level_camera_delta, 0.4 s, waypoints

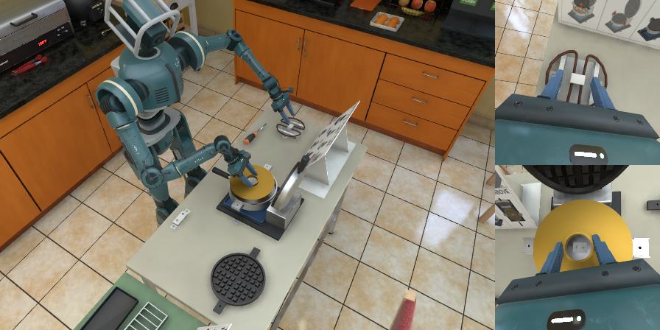R 28 1205 1024, 58 79 -19, -33 1 -94, 54. L 233 1275 1513, 54 79 -30, -51 3 -86, 52. Base. Camera 1358, 1 74 68, 100 -1 0

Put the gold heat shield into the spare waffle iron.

R501507501500500500490 L500500500 B500500500
